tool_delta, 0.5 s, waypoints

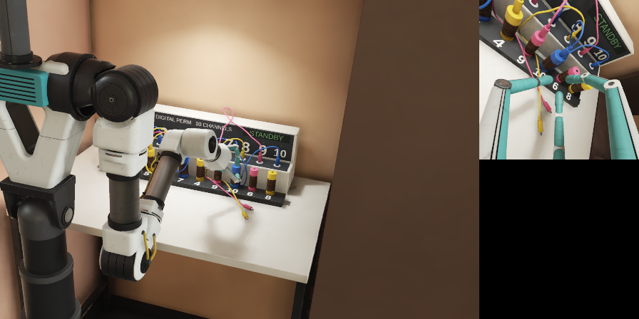R 38 736 1476, 34 60 72, 94 -28 -22, 27, tips 0 -20 199, 17 10 199, -17 10 200. Base. Camera 864, 3 43 90, 100 -8 0

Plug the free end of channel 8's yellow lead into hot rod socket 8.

R441523502522412468499t500500501i500500500m500500500 B500500500
